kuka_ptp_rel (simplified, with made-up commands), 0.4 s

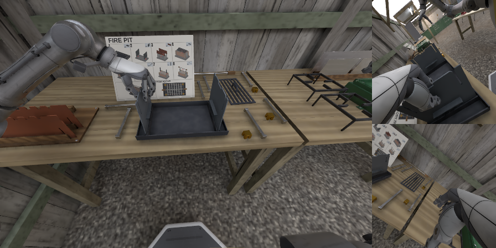R joints -11 88 59 121 97 -100 28, 402 -542 265, 0 0 -100, 100 0 0, 104, tips 9 -10 133, 25 112 135, 7 113 135, -11 113 131. L joints 64 59 -34 116 109 -75 -18, 560 122 131, 0 -10 -99, -4 99 -10, 0, tips 17 -40 135, 26 -56 136, 6 -56 136, -11 -75 133. Torso joints 583. Base. Camera 134 -7 423, 69 -5 -72, -7 -100 0

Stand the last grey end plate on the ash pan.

L: GRIP(3.6)
L: SET_thumb({thumb_x -0.6, thumb_y 3.4, thumb_z -0.4})
L: SET_index({index_x -0.2, index_y -4.3, index_z -0.1})
L: SET_middle({middle_x 0.0, middle_y -4.4, middle_z 0.1})
L: SET_ring({ring_x 0.0, ring_y -4.3, ring_z 0.0})
